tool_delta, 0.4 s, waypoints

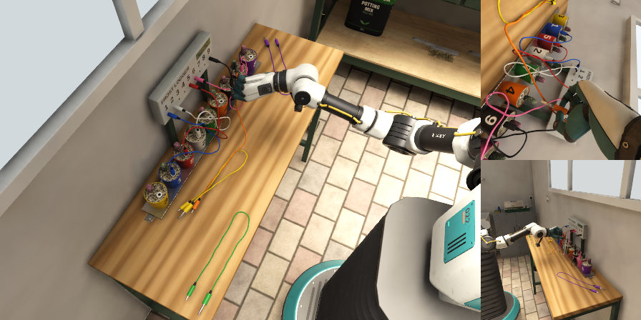R -19 883 793, -65 34 68, -72 -1 -69, 2, tips 18 35 106, 19 56 108, 6 46 62, -11 43 55, -22 42 51. Base. Camera 1064, -1 86 51, 100 1 0

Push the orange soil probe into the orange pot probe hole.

R503522565500499501498t503524484i505479483m500500500r500500500l501500500 B500500500
